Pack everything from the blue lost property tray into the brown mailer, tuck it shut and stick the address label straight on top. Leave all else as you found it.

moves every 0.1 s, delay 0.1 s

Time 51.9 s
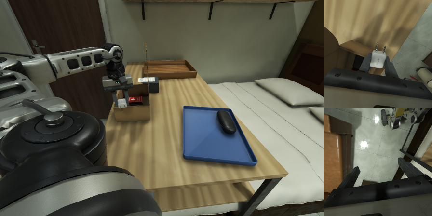C534 R599561185500600500445500584110e568506120 L458584380501600499404501472035e417531320 E557534

L493509551501511501500
L495520536501508501500
L498530521501505500500
L500536509
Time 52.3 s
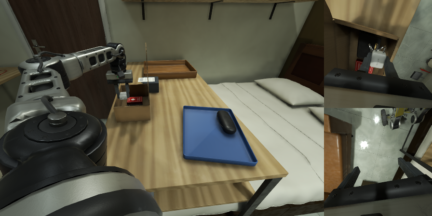C534 R599561185500600500445500584110e568506120 L454589400500600499401500487035e430534333 E557534

L502536503
L502530500
L501521500
L500511500
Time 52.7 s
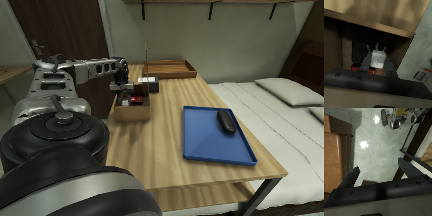C534 R599561185500600500445500584110e568506120 L454603403500600500401500489035e433535335 E557534

L500504500
hold
hold
L501500500500500500513
hold
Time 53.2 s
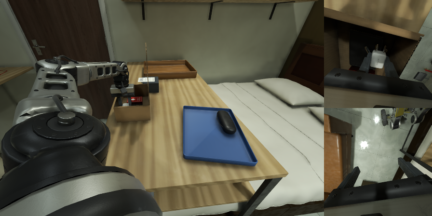C534 R599561185500600500445500584110e568506120 L454606403500600500401500489035e434535335 E557534

hold
hold
L500487500
L500464500
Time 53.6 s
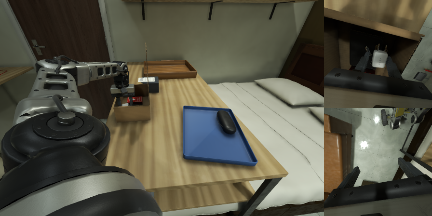C534 R599561185500600500445500584110e568506120 L454606403500600500401500489048e434535335 E557534

L500452494500501500508
L502457484500504501500
L505471470500507501516e477494483
L508484455500510500500e469495473
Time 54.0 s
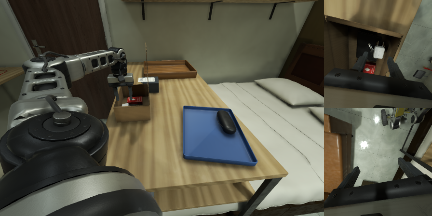C534 R599561185500600500445500584110e568506120 L455590400500600501400500491056e429533332 E557534

L510494444500511500508
L511499439500511500500
L513501439500511500500
L516501442500511500500e480498472
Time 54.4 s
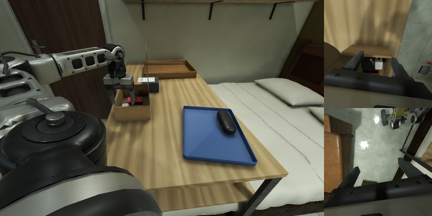C534 R599561185500600500445500584110e568506120 L459585378499600502400499507079e416530319 E557534

L525501448501512500500
L537501459501514500500
L548501468501516500500
L555501476501517501500
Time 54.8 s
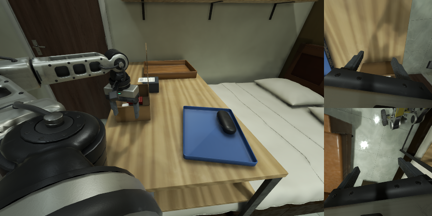C534 R599561185500600500445500584110e569506120 L469585357499600505403498524079e411529312 E557534

L557501485502515501500
L558501495503512500500
L556501507503506499500
L555500519503501499500
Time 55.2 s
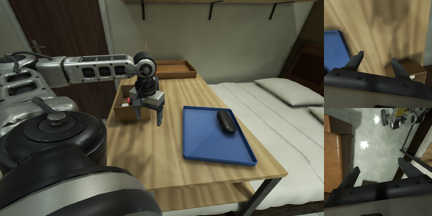C534 R599561185500600500445500584110e568506120 L493586350500600508411496545079e424531327 E557534

L554500526504497499500
L555501528504495499500
L556502526505494499500e556510523
L558502522505493499500e556508517
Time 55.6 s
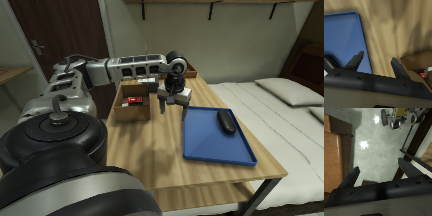C534 R599561185500600500445500584110e568506120 L516586360500599513410494542079e445537341 E557534

L560502519506493498500e557507512
L560504517506492497500e558506507
L561504517507490497500e560504502
L561503517507488496500
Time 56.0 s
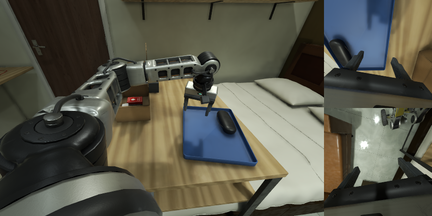C534 R599561185500600500445500584110e568506120 L542587368500598520405494532079e470540347 E557534

L561503517507486495500
L560503518507485495500
L551507515506486496500
L536514511505489496500
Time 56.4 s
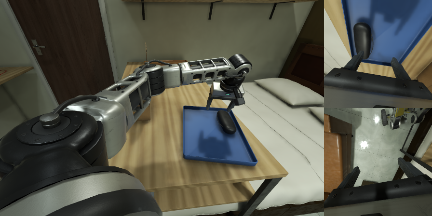C534 R599561185500600500445500584110e568506120 L568589375500596529401497512079e497541343 E557534

L520515508504494497500
L509511505
L503505503
hold
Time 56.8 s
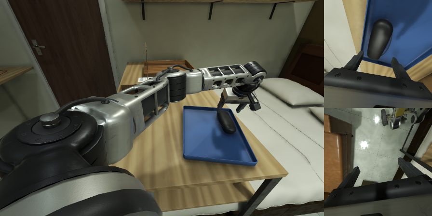C534 R599561185500600500445500584110e568506120 L578594378500594534400500502079e510543338 E557534

hold
hold
hold
L501516500
L501531499500502500500
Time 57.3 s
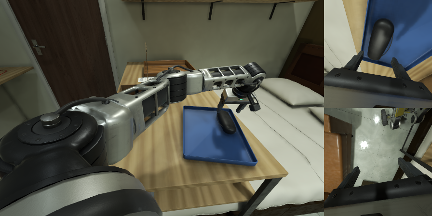C534 R599561185500600500445500584110e568506120 L579595378501594534400500502079e510543338 E557534

L501534499
L500526500
L500522500
L500519500500500500460
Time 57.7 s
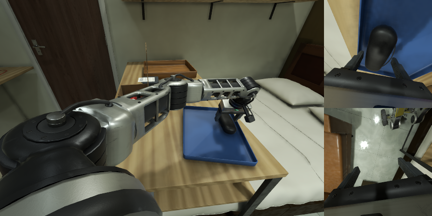C534 R599561185500600500445500584110e568506120 L579608378501594534400500504079e510548337 E557534

L501512500500501500460
L502506500
L502506500
L502505500
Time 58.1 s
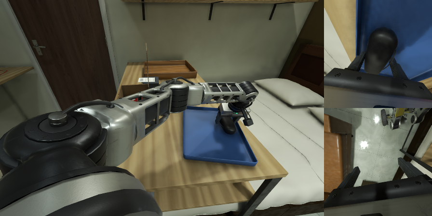C534 R599561185500600500445500584110e569506120 L579610379501594535400500504069e511550336 E557534

L501500499
L501491499
L500468500
L500450501
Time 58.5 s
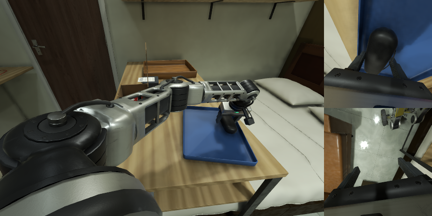C534 R599561185500600500445500584110e568506119 L579608378501594534400500504068e511549336 E557534

L500462500
hold
hold
hold
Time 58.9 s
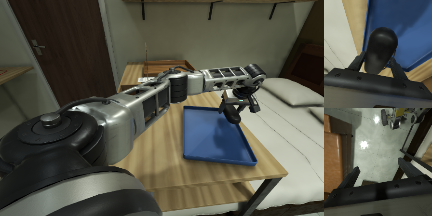C534 R599561185500600500445500584110e568506120 L579595378501594534400500504068e510543337 E557534

L478497492498499500500
L456495485496499500500
L443494483495498499500
L442494481495498500500
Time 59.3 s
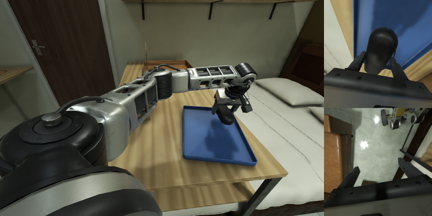C534 R599561185500600500445500584110e569506120 L568594374502595531400500504068e500544342 E557534

L441494479495499501500
L440494479495499501500
L440494480495498500500
L441494480495498500500
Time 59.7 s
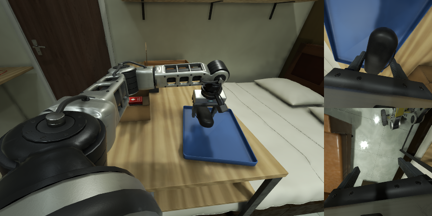C534 R599561185500600500445500584110e568506120 L543592366501597525400501502068e474543347 E557534

L441494480496498501500
L440494480497498501500
L440493481497499501500
L440494481497499501500
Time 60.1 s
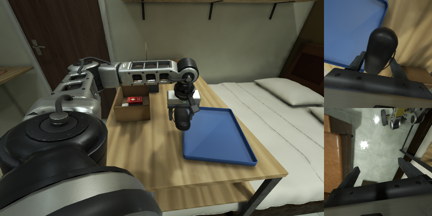C534 R599561185500600500445500584110e568506120 L518589358500598521400501499068e449539343 E557534

L441494480
L441493480498498500500
L442493482e450484453
L444494486e456487449
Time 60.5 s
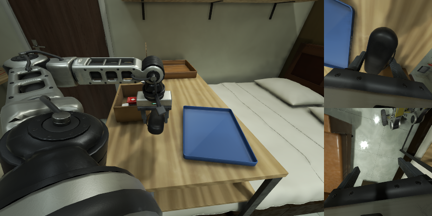C534 R599561185500600500445500584110e568506120 L493586350500598518400500497068e425531329 E557534

L451495495500498501500e464490453
L458495506501498501500e476493462
L468496521501498501500e488497479
L477497534e497499495
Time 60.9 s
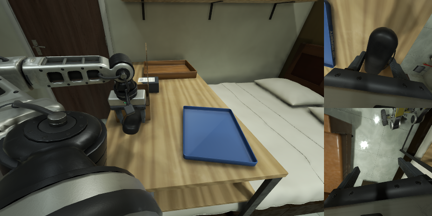C534 R599561185500600500445500584110e568506120 L473584350499598519400500495068e410527309 E557534

L486499546502499501500e506501511
L493499555503499501500e512504522
L497499560504498500500e517507528
L498500562504498500500
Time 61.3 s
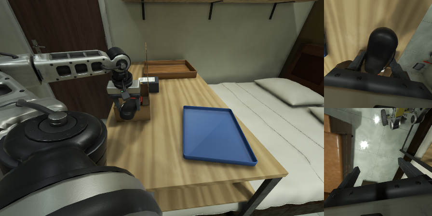C534 R599561185500600500445500584110e568507120 L468584370498598521400499493068e412528312 E557534

L498500563505499500500
L498499563505499501500
L497498563506498501500
L498499563506498500500
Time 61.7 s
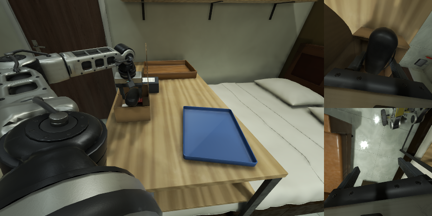C534 R599562185500600500445500584110e569507120 L467584396497596526400499491068e421531325 E557534

L498504557506499500500
L499510549505499501500
L499521533504499501500
L500531518
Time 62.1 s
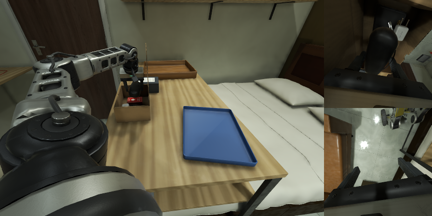C534 R599561185500600500445500584110e569507120 L466587419496595532401500489068e434535335 E557534

L500537508
L501537502
L501531500
L501523500
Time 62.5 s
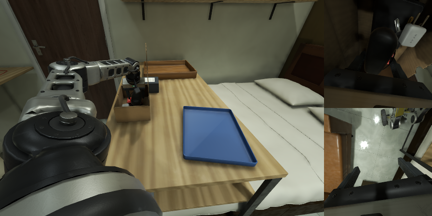C534 R599561185500600500445500584110e568507119 L466602422496594534401500489068e439537338 E557534

L501513499
hold
hold
L500500500500500500500
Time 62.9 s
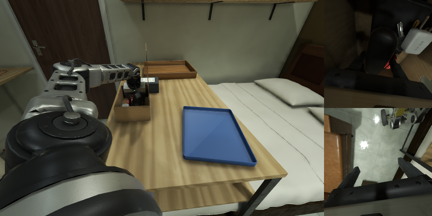C534 R599562185500600500445500584110e569507120 L466606422496594535401500489068e440538339 E557534

hold
hold
hold
R500500503501503500470 L500501500500500500513
R499498519504518502500
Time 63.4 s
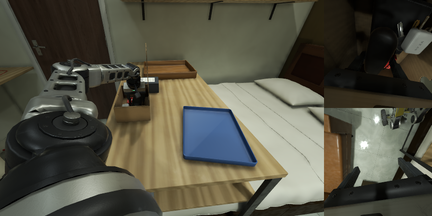C534 R599562185500600500445500584110e569507120 L466606422496594535401500489068e440538339 E557534

R498497536507533504464e510476519 L500497500
R498496545509541505500e509468525 L500479500499500500500
R498496546509543505486e506468527 L499459499499500500495
R498496546510543507500e505472527 L500450493499500500500
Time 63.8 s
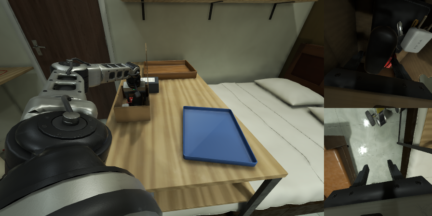C534 R599561197497600509482491598054e572498126 L466603422496594534401500489081e439538338 E557534

R498495546511542509497e504476526 L502453485498499499484
R499494546512542511500e504479525 L504460472496497498500
R499495546513541512500e504483523 L505466460494496498485
R499495546513541513500e508491519 L506470451493496497500
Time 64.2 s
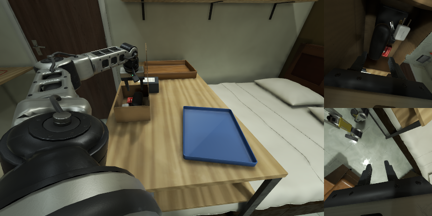C534 R598559217496597525544479587036e574487138 L467583415497595532401501487062e433534335 E557534

R500495543512538512500e511499515 L507472447493495497491
R500496527508524508500e508502507 L507473445493495497500
R500498510504509503500 L508474444492495496500
L508473444492495495500
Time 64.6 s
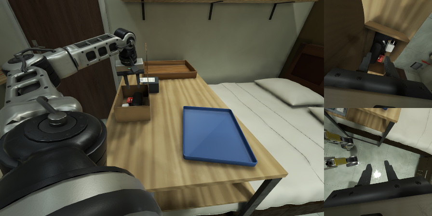C534 R597557233497591541583479552036e577484145 L469571394499597523402504480038e424531327 E557534

L509474445492495495500
L512477447492495496500
L518480449492495496497e494496493
L526486452492495495497e499490497
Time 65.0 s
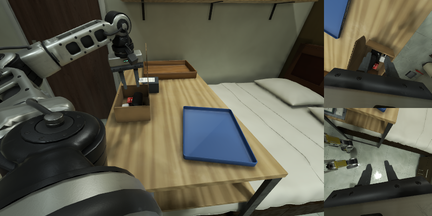C534 R598557233497591542584479551036e578485145 L473560371504599513404508472038e418530321 E557534

L535492455491496495500e504492504
L543497459491496494500e514500515
L549500462492495494500
L551502462492495494500
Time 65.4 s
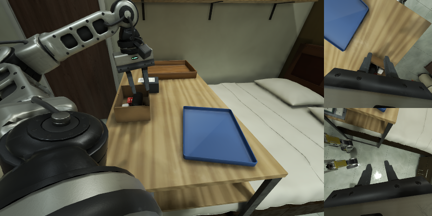C534 R598557233497591542584479551036e577485145 L487555352511599503407511465035e420527323 E557534

L551502462492495494500
L552502463493495494500
L552502463493496493500
L551502463493496493500
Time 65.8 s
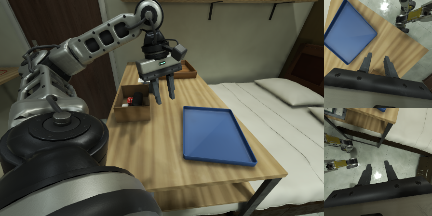C534 R598557233498591542584479551036e577485145 L508556337519598495411514457035e433532334 E557534

L550501464493495493500e544512522
L551501464493495493500e545509519
L551501464493495493500
L551500464493495493500
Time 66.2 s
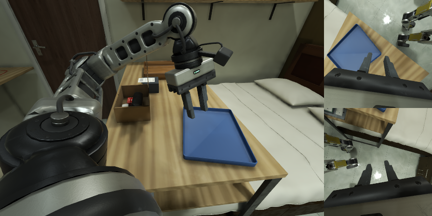C534 R598557233498591542584479551036e577485145 L530557321528595487416518449035e452537344 E557534

L547500467494496493500
L530500479496498495500
L511500492
hold
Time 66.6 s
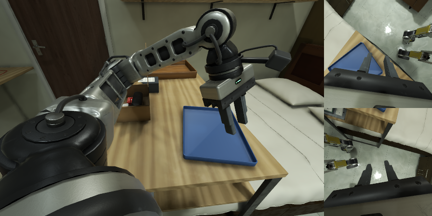C534 R598557233497591542584479551036e577485145 L548557308537591481420521443035e470540347 E557534

hold
hold
hold
B499500499
B497500495
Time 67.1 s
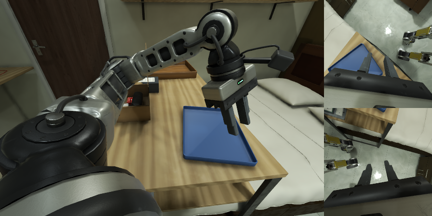C534 R598557233497591542584479551036e577485145 L548556308537591481420521443035e470540347 E557534

B494500489
B490500483
B486500478
B482501472
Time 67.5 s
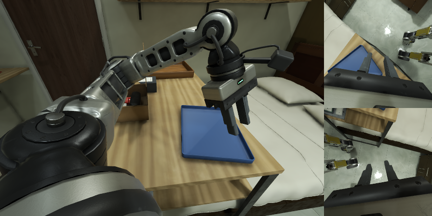C534 R598557233497591542584479551036e577485145 L548557308537591481420521443035e470540347 E557534

B479501467
L500500500 B476501461
R500500499 B473501456
B470501451
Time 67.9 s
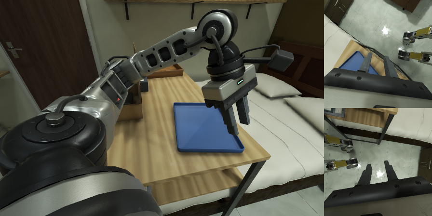C534 R598557233497591542584479551036e577485145 L548557308537591481420521443035e470540347 E557534

L500500499 B467501447
B464502442
B462502438
R499500500500501500500 B459503434
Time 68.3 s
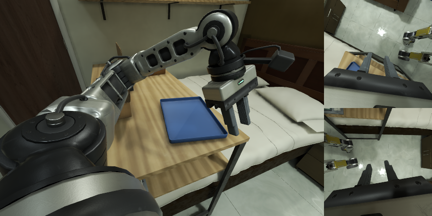C534 R598557233497591542584479551036e577485145 L548557308537591481420521443035e470540347 E557534

R500500500 B457503430
B455503427
B453503424
B452503421
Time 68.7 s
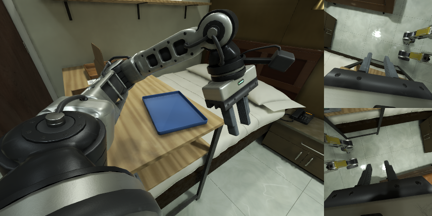C534 R598557233498591542584479550036e577485145 L549557308537591481420521443035e471540347 E557534

B450504419
L500500500 B449504417
B448504415
R499500499 B447504413
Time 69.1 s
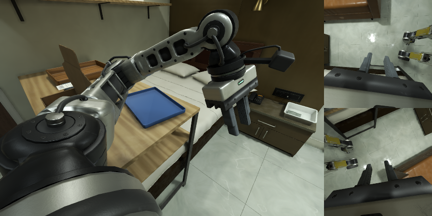C534 R598557233498590543584479550036e577485145 L549557308537591481420521443035e470540347 E557534

R500500499 B446504413
B446505413
B446505413
B446504412
